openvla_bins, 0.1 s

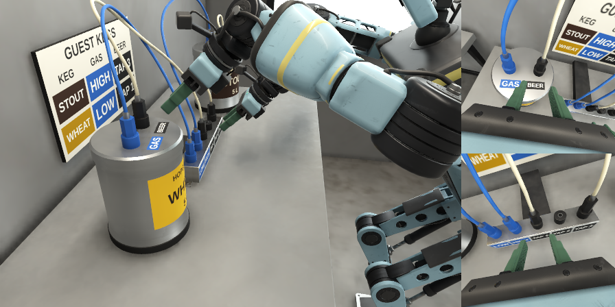R -13 -91 1003, -70 54 46, 18 -50 85, 45. L -109 -101 664, -70 54 47, 17 -51 84, 45. Base. Camera 546, 1 -86 -51

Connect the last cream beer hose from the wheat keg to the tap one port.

142 126 124 128 128 128 104 142 126 124 128 128 128 104 128 128 128
